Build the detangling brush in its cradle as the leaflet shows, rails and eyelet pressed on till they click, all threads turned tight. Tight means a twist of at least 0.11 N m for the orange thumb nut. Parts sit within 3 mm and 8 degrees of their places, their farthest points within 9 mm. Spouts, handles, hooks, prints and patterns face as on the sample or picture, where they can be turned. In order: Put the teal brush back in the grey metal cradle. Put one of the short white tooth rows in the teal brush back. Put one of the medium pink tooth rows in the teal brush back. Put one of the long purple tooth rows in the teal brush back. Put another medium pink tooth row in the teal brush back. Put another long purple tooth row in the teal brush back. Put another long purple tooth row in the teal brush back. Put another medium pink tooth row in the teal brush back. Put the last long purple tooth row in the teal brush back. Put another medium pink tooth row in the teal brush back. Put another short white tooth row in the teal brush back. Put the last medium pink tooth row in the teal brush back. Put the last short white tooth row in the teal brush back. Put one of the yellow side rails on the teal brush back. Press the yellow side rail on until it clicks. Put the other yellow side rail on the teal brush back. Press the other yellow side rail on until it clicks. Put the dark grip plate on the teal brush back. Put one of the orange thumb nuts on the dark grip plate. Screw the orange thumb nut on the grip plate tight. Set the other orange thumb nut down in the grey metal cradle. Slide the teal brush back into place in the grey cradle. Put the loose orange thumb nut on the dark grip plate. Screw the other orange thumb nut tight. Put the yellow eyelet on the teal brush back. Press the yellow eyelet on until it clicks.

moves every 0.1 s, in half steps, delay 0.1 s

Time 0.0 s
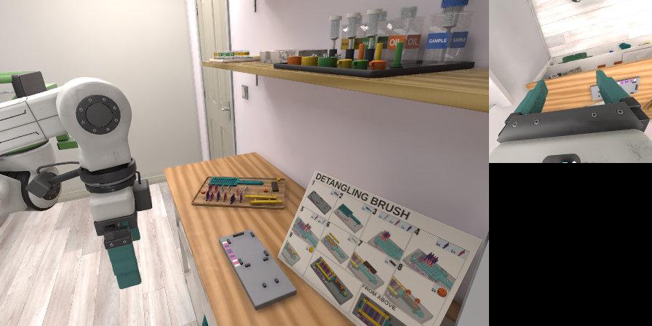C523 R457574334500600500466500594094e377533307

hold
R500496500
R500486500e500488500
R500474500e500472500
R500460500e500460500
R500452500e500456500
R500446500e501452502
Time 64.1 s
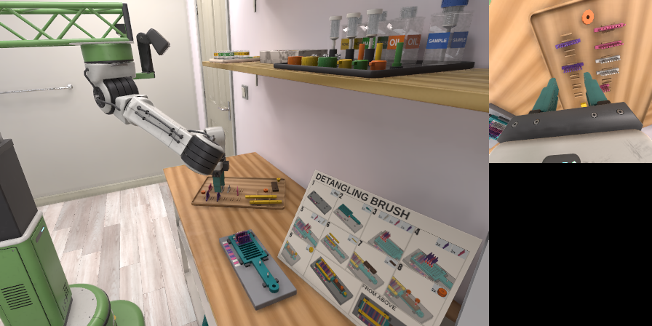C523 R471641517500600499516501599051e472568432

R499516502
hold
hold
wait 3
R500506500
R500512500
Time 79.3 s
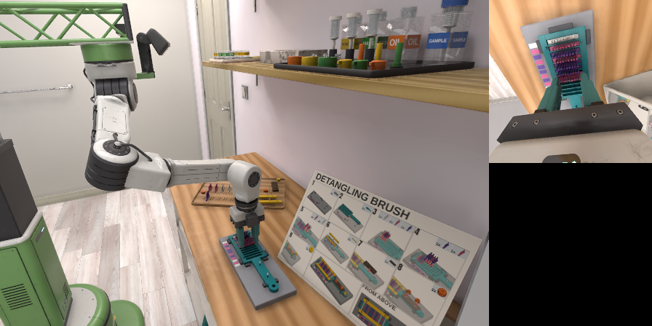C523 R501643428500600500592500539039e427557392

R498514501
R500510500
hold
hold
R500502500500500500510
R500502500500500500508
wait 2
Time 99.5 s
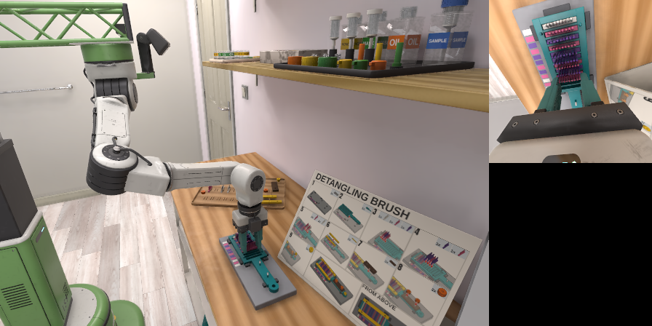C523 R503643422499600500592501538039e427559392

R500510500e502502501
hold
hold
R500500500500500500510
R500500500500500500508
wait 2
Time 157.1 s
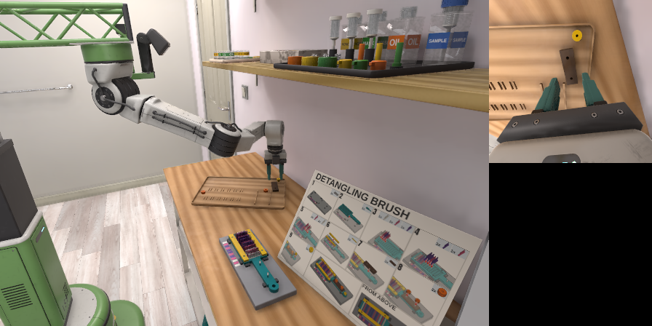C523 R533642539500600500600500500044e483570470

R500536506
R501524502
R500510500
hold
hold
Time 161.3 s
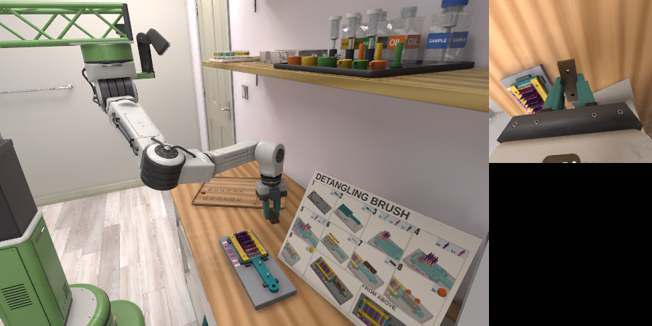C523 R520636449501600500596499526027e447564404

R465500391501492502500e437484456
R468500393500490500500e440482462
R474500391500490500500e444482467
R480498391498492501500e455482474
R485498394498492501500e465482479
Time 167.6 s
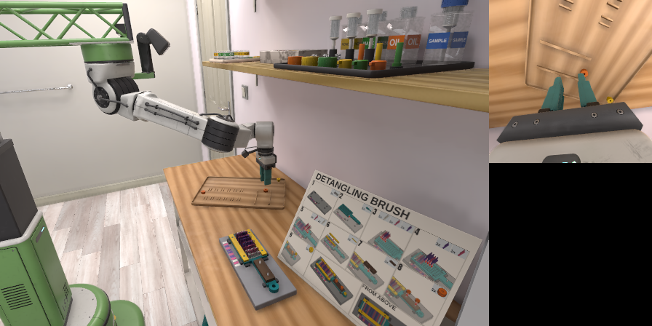C523 R521638525500600499460500592030e484558451

R503540537502486499500
R501540518e501516525
R500530508
R501516502
R499506498
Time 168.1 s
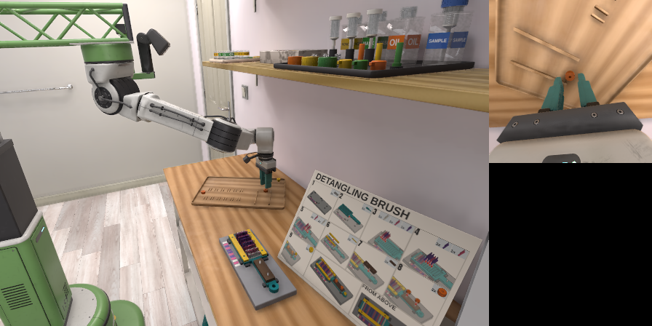C523 R522646531500600500454500589030e484562457

hold
hold
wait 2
R500498500500494500500
R500498500500488500500
R500500500500480500500
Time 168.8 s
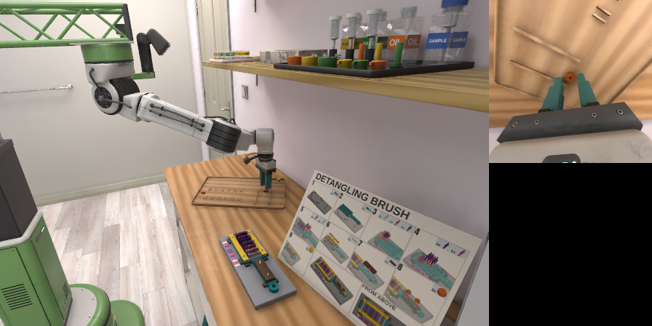C523 R522646530500600500452500588030e484562457

R498502499500474500500
R498508499499476498500
R499516498500482500500
R499520498
R500518500
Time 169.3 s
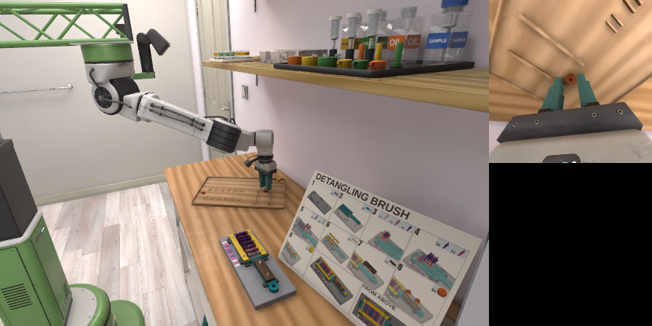C523 R522649530500600500436500577030e484563457

R500512500
hold
hold
R500498500499500498484
hold
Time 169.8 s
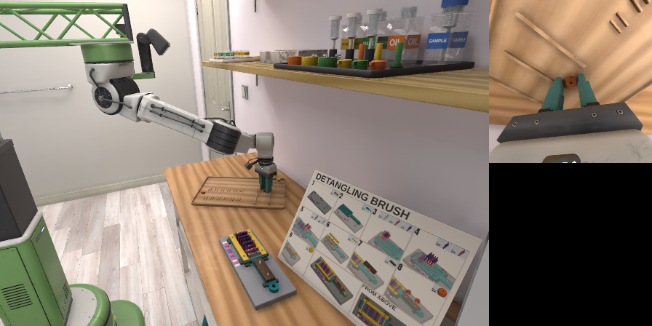C523 R522651530500600500436500577030e484564458

hold
hold
hold
R498500501500500500493
R498496501
R498484501
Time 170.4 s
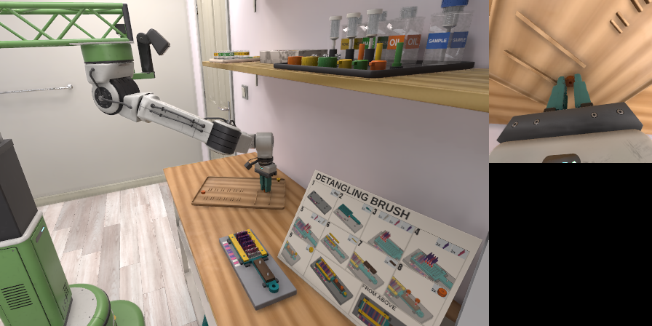C523 R521651530501600500436500577018e484564458

R501468498e505478490
R499448484500494500500e507462475
R498434465501488502500
R495440435501478502500
R491456409500470500500
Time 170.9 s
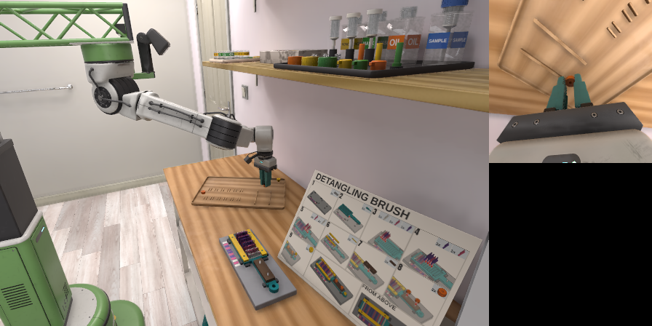C523 R521641527501600500433500575018e485557452

R486476391498464501500e472466406
R485490388498462501500e464468407
R484500386501462502500e459472412
R484500386501462502500e454474416
R482500384498462501500e451472421
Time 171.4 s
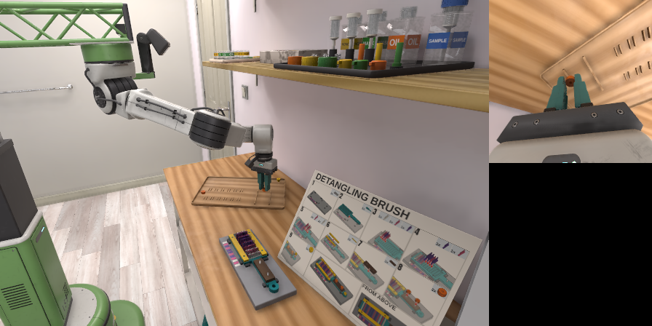C523 R518635497500600501412500547018e475548425

R482500384498460501500e446472424
R483500386500460500500e443468427
R483500386500462500500
R484500386500462500500
R486498385500462500500
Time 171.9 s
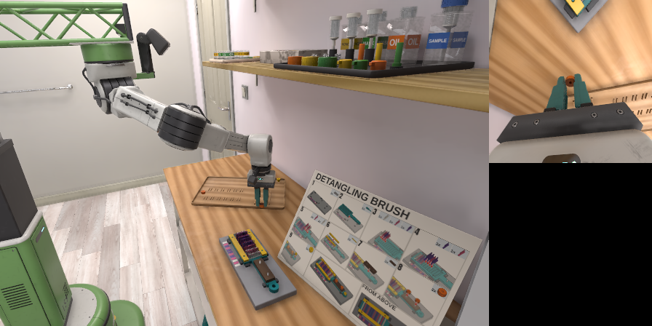C523 R513635467500600500401500514018e460540406

R486498385498462501500
R488500384498460501500e451468462
R493500385500460500500e452470466
R495500385500462500500e453474470
R497500386500462500500e461482476
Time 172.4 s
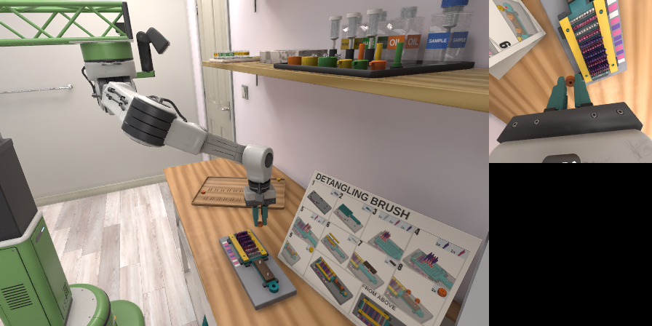C523 R511635437500600500402500479018e446533396

R503498384500460500500e470484482
R505500386500460500500e473494485
R508496389500462500500e480498489
R510498403498466501500e487500491
R512502421498472501500e493510498
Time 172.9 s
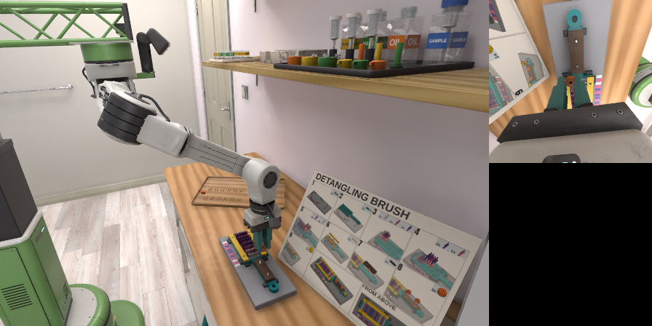C523 R512635407500600501415500448018e440532392

R511508445499480498500e500512500
R506516465499488498500
R503520482500494500500
R502516493
R500512500
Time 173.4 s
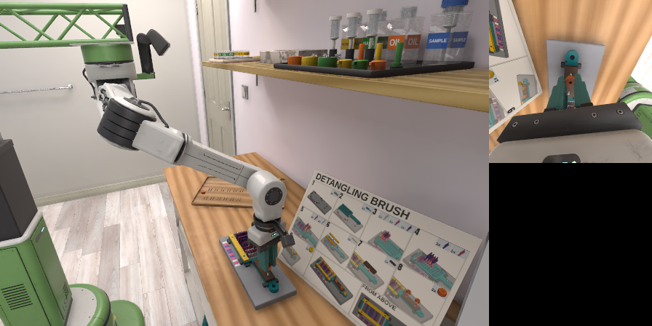C523 R514638396500600501423500437018e441535393

hold
hold
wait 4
R500502500
R500508500
R500512500
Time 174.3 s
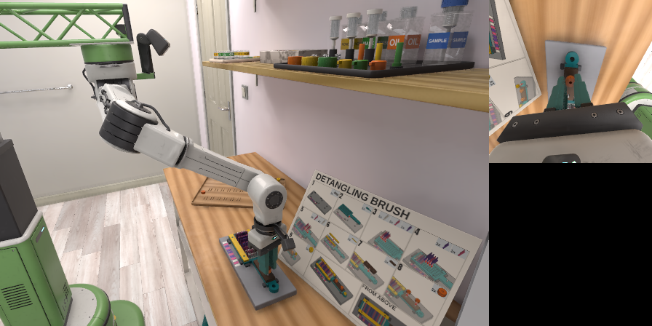C523 R514640396500600500422500437018e441536393

R500512500
hold
hold
hold
R500502500500542500500
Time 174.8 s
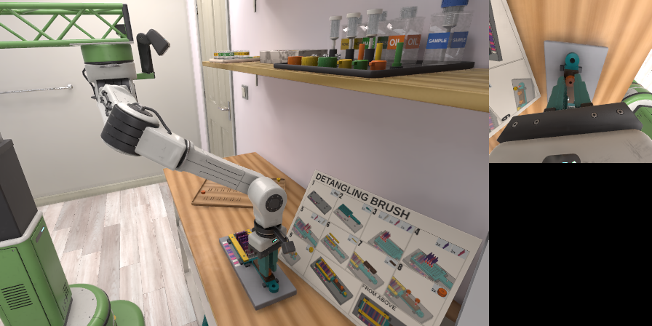C523 R514642396500600500423500437018e441537393

R500502500500586500500e502498501
R500502500500606500500
R500502500498608501500
R500502500500610500500e498506499
R500502500500610500500
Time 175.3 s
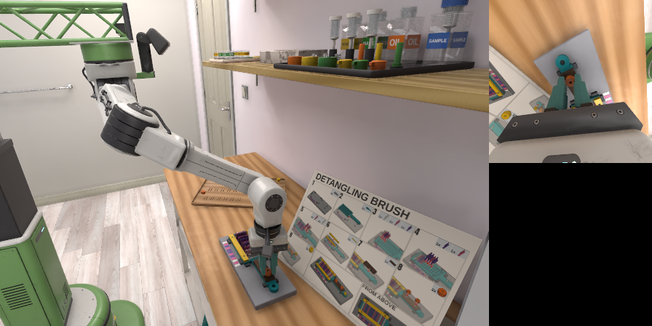C523 R514642396500600500400500499018e441538393

R500502500500608500500e500504500
R500504500500608500500
R500504500500608500500e498502501
R500504500500610500500
R500504500500610500500e500504500
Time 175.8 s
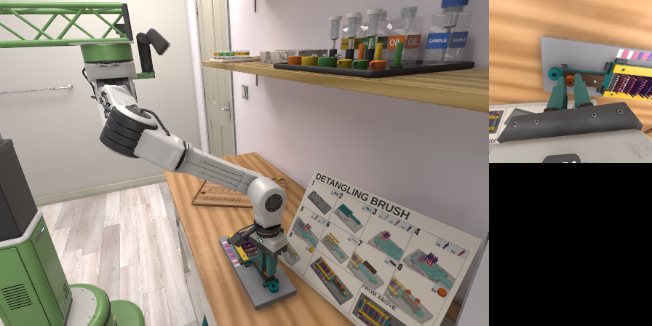C523 R514642396500600500443500582018e440538393

R500504500500608500500
R500504500500608500500
R500504500500610500500e498504501
R500504500500610500500
R500504500500608500500
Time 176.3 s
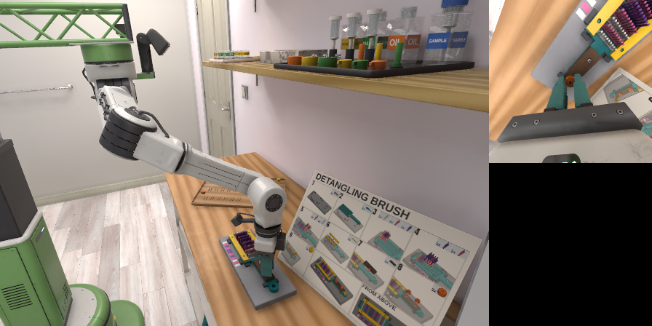C523 R514642396500600500545500589018e440539393

R500504500499608498500e498508499
R500504500499608498500
R500504500500608500500e500508500
R500506500500610500500
R500506500500610500500e498508501
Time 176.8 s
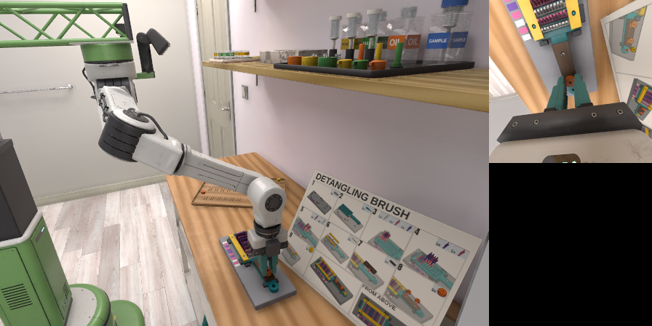C523 R514642396500600500597500523018e439541393

R500506500500608500500
R500506500500608500500e498508501
R500506500500602500510
R500506500500566500507
R500506500499526498500
